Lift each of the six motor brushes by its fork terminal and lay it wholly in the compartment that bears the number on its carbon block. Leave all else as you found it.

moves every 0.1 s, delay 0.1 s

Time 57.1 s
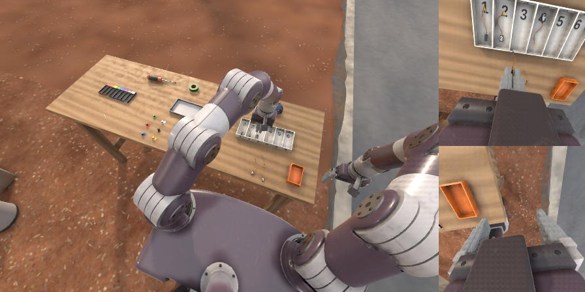C560 R620683312500600500594500466094e596566286 L549678378500600502594501465006e512578333

L509500509501498499500
L503500503
hold
hold
hold
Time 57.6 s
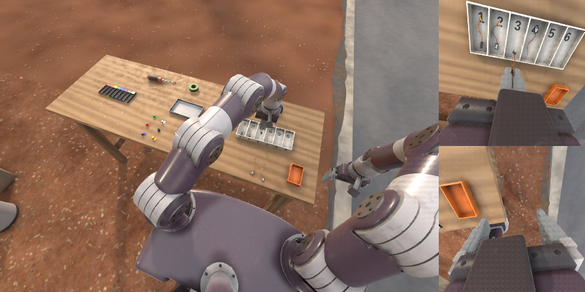C560 R620683312500600500594500466094e596566286 L553678382501600503595500468006e514583335

hold
hold
hold
hold
L499511500
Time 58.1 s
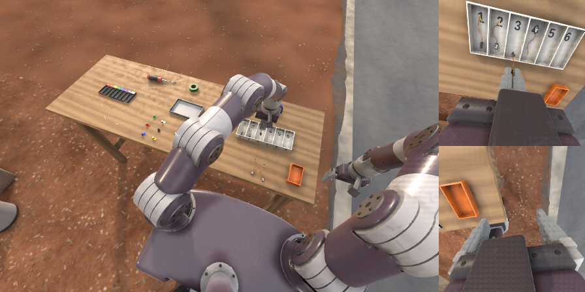C560 R620683312500600500594500466094e596566286 L553678382501600503595500467006e514583335

L500522500
L500524501
L500521503
L503514511504500498500
L506508519507500497500
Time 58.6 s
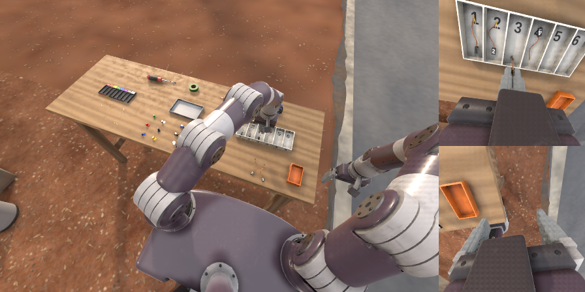C560 R620683312500600500594500466094e596566286 L553688383501600503595500467006e515591337

L507508524508500497500
L507512525509500497500
L507516523510500497500
L506520520509500497500
L504522515509500496500
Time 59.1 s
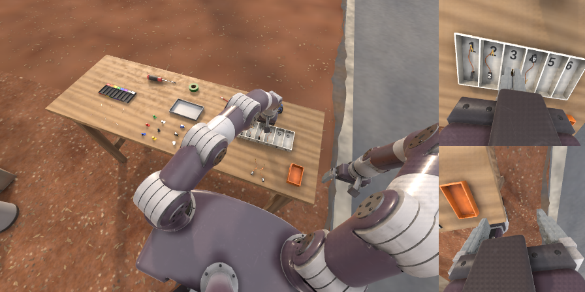C560 R620683312500600500594500466094e596566286 L558697396506598520595501467006e516605339

L502522510509500496500
L501520505
L500517501
L499509500
hold
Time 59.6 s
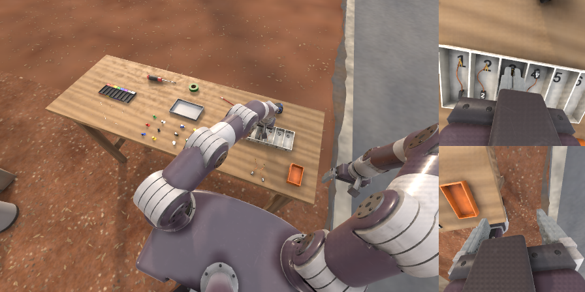C560 R620683312500600500594500466094e596566286 L559707399509596527595500467006e517613339

hold
hold
hold
hold
hold
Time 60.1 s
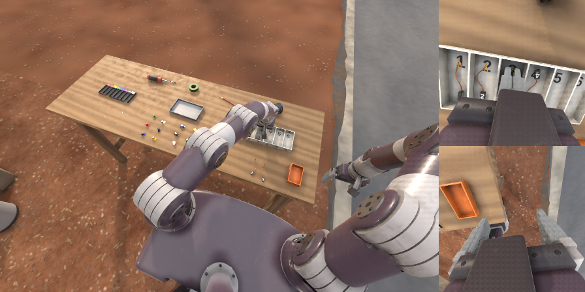C560 R620683312500600500594500466094e596566286 L559706400509596527595500467006e517614339

hold
hold
hold
hold
R489501504500500500494 L498500499501500500510
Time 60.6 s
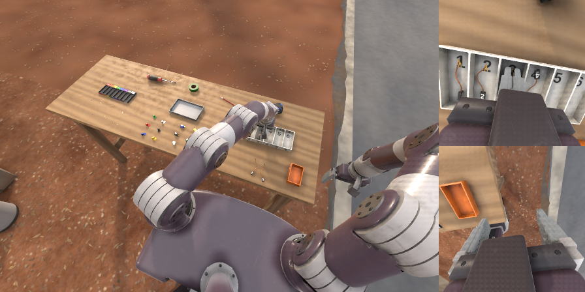C560 R620683312500600500594500466094e596566286 L559706400509596527595500467006e517614339

R478503510500500500482 L498498499501500500506
R467504517 L499489499499500500500
R459505521500500500488 L497477499
R455505522 L491464496497500501500
R454506522501500500489 L482460492495500502500
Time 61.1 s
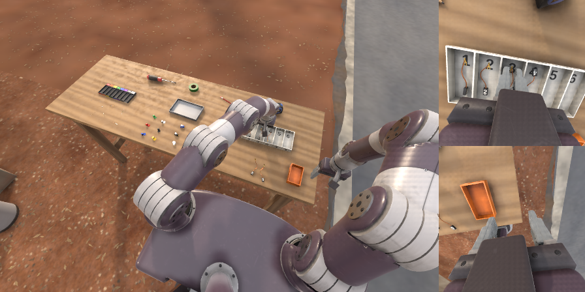C560 R605686319500600499594500465064e589566292 L558700399509596527595500467012e516609339

R454506522 L469466487495500502500
R454506523501500501488 L458475482494501502500
R454506523 L453479480494501502500
R454507523501500501488 L453480479494500502500
R454507523 L453480479494500503500
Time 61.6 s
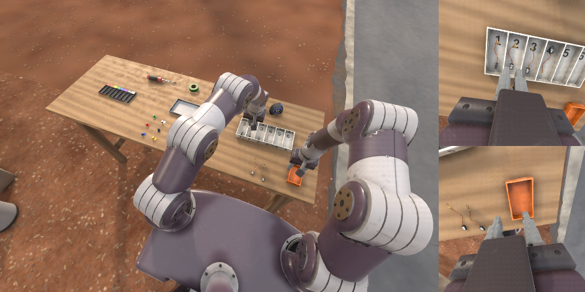C560 R581689331500600500594500465029e574569301 L540685391507598518594500466012e508584338

R454506523501500500490 L453480479494500503500
R457506521 L453481480494500503500
R461505519500500501496 L453481480494501503500
R471504515 L453481479494501502500
R482502509 L455481479495500502500
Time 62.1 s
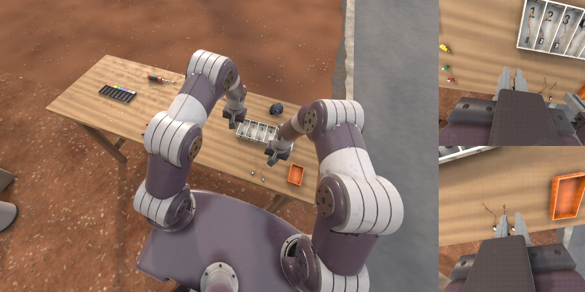C560 R558693343501600499594499465015e557576309 L513674380503600508594499465012e492564333

R491500504 L457482480495500503500
L460482482495500503500
L470487485496500502500
L481492490497500502500
L491496495
